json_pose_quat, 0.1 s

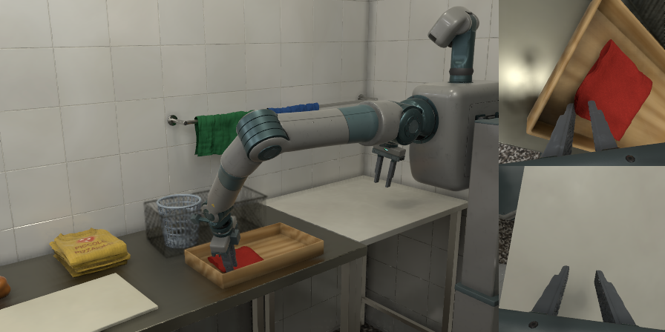R 569 -254 136, 17 3 -98, 97 19 17, 46. L 404 589 35, 28 -31 -91, 61 -67 42, 24. Base. Camera -841 1286 710, 83 -51 -24, -53 -85 -2
{"right": {"position": [0.569, -0.254, 0.136], "rotation": [0.057, 0.635, 0.768, 0.066], "gripper": 0.046}, "left": {"position": [0.404, 0.589, 0.035], "rotation": [0.199, 0.911, 0.354, 0.076], "gripper": 0.024}, "base": [0.000, 0.000, 0.000]}

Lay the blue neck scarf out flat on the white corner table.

{"right": {"position": [0.569, -0.255, 0.136], "rotation": [0.057, 0.635, 0.768, 0.067]}, "left": {"position": [0.401, 0.594, 0.040], "rotation": [0.154, 0.919, 0.357, 0.058], "gripper": 0.028}}
